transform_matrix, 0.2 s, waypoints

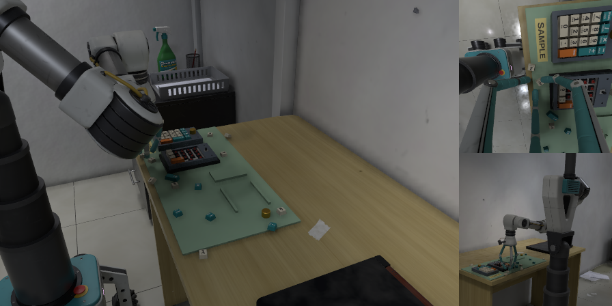R 346 4 39, 0 1 -100, 82 -57 0, 27, tips 0 -20 199, 17 10 200, -17 10 200. Base. Camera 222 -960 528, 32 82 -47, 93 -37 -2
matrix: 0.574 0.819 0.001 0.346 0.819 -0.574 0.009 0.004 0.008 -0.004 -1.000 0.039; gripper: 0.027; thumb: 0.000 -0.020 0.199; index: 0.017 0.010 0.200; middle: -0.017 0.010 0.200
base: 0.000 0.000 0.000

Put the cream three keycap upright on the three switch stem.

matrix: 0.342 0.940 0.005 0.351 0.940 -0.342 0.006 0.001 0.007 0.003 -1.000 0.039; index: 0.017 0.011 0.200; middle: -0.017 0.009 0.200
